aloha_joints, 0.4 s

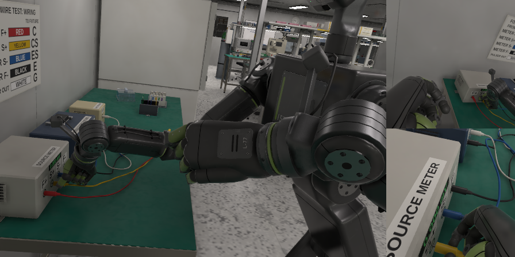R joints 43 1 -18 62 -19 -97 131, 630 -233 40, 51 7 -86, -31 -92 -25, 1, tips 17 35 106, 19 57 107, 7 45 63, -10 43 56, -22 42 51. L joints 25 70 -8 119 -71 54 -144, 419 205 334, -11 -81 -58, -98 19 -8, 14, tips 17 -27 107, 18 -67 108, 6 -44 74, -10 -40 66, -21 -39 60. Torso joints 441. Base. Camera 590 607 512, -34 -89 -31, -94 32 13
[0.442, 1.230, -0.137, 2.075, -1.231, 0.945, -2.513, 0.14, 0.017, -0.027, 0.107, 0.018, -0.067, 0.108, 0.006, -0.044, 0.074, -0.010, -0.040, 0.066, -0.021, -0.039, 0.060, 0.749, 0.025, -0.319, 1.090, -0.334, -1.691, 2.288, 0.01, 0.017, 0.035, 0.106, 0.019, 0.057, 0.107, 0.007, 0.045, 0.063, -0.010, 0.043, 0.056, -0.022, 0.042, 0.051, 0.441, 0.000, 0.000, 0.000]

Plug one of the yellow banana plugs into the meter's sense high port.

[0.449, 1.225, -0.144, 2.070, -1.234, 0.948, -2.513, 0.14, 0.017, -0.027, 0.107, 0.018, -0.068, 0.108, 0.006, -0.044, 0.074, -0.010, -0.040, 0.066, -0.021, -0.039, 0.060, 0.798, 0.014, -0.314, 1.002, -0.333, -1.652, 2.294, 0.00, 0.020, 0.052, 0.096, 0.023, 0.040, 0.097, 0.007, 0.045, 0.062, -0.010, 0.043, 0.056, -0.021, 0.041, 0.052, 0.441, 0.000, 0.000, 0.000]
